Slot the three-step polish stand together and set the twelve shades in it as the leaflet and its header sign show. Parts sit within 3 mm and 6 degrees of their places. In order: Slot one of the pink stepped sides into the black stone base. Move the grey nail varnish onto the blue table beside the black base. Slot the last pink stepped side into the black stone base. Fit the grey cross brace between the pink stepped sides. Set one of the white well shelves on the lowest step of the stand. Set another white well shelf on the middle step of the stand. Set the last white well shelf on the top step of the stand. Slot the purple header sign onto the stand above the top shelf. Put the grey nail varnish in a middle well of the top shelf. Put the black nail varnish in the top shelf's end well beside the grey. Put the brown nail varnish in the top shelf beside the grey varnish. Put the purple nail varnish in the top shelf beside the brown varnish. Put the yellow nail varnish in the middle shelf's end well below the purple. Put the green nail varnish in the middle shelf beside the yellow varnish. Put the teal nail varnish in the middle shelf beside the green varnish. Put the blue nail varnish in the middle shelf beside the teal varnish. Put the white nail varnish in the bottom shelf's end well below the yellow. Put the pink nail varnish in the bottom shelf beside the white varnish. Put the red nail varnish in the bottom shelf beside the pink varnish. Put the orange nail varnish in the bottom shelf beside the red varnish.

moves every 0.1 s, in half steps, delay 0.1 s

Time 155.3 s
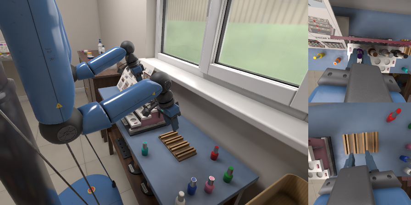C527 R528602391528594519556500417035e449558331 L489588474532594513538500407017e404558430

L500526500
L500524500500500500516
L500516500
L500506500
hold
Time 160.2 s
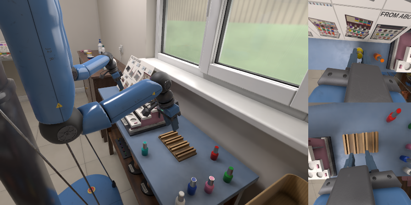C527 R528602391528594519556500417035e449558331 L452605510531594513537500407017e402558429

L544436424
L546444417
L549452413
L551458410
L553470410
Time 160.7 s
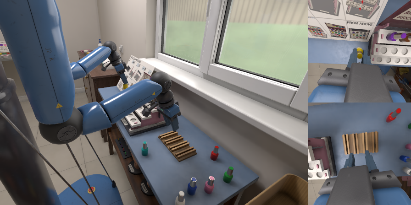C527 R528602391528594519556500417035e449558331 L464588488531594513537501407017e396558422

L553484410
L545512422
L535538438
L519548465
L507544486
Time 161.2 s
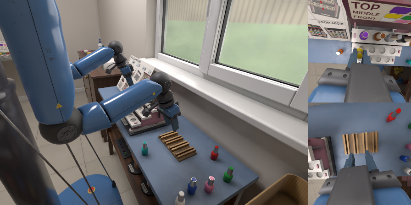C527 R528602391528594519556500417035e449558331 L476590468531594513537500407017e391557422

L503526495
hold
hold
hold
L499510502
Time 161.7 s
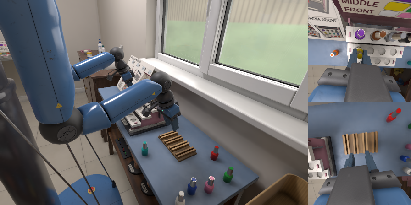C527 R528602391528594519556500417035e449558331 L477595467532594512537500407017e390557422

L499522502
L498526500
L500524500502500500516
L500516500
hold
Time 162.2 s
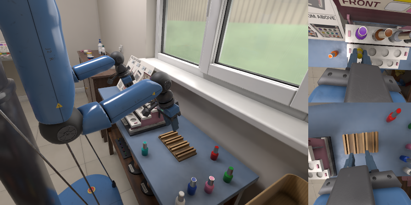C527 R528602391528594519556500417035e449558331 L476601467532594513537500407017e389557421

L500500500
hold
hold
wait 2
R515502486500500500508 L500482500
R534504471499500502500 L499462502
